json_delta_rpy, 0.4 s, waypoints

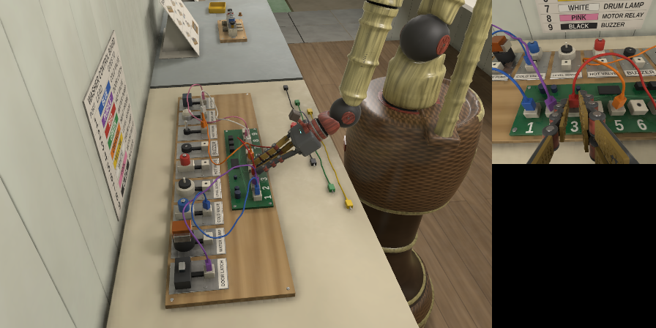R 455 258 73, 79 21 -58, 26 -97 0, 16. Base. Camera 349 1179 807, 13 -78 -62, -99 -15 -1

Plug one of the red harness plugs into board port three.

{"arm": {"position": {"x": -1.0, "y": -2.4, "z": -12.2}, "rotation": {"roll": -0.2, "pitch": 0.5, "yaw": 0.0}, "grip": 0.00}, "base": {"forward": 0.0, "left": 0.1, "turn_left": 0.0}}
